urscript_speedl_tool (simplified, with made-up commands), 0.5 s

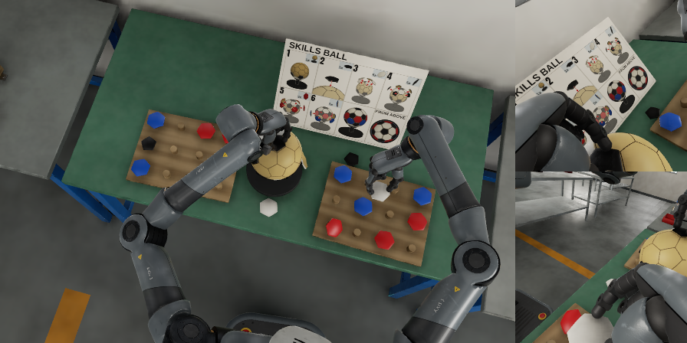R 337 1343 415, -1 91 -42, -100 0 2, 20, tips 16 22 123, 26 72 125, 6 45 65, -13 43 58. L 55 1285 529, 14 97 -19, -65 -5 -76, 10, tips 17 -28 123, 25 -66 125, 6 -44 69, -13 -41 61. Base. Camera 2334, 0 95 33, 100 0 0

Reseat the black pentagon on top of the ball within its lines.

right: speedl(in_tool([0.000, 0.000, 0.000, 0.00, 0.00, 0.00]), a=5)
right: rq_move(242)
right: set_thumb([0.000, 0.000, 0.000])
right: set_index([0.000, 0.000, 0.000])
right: set_middle([0.000, 0.000, 0.000])
right: set_ring([0.000, 0.000, 0.000])
left: speedl(in_tool([0.000, -0.001, -0.004, 0.00, 0.00, 0.00]), a=5)
left: rq_move(236)
left: set_thumb([0.000, 0.000, 0.000])
left: set_index([0.000, 0.000, 0.000])
left: set_middle([0.000, 0.000, 0.000])
left: set_ring([0.000, 0.000, 0.000])
set_base([0.000, 0.000, 0.000])
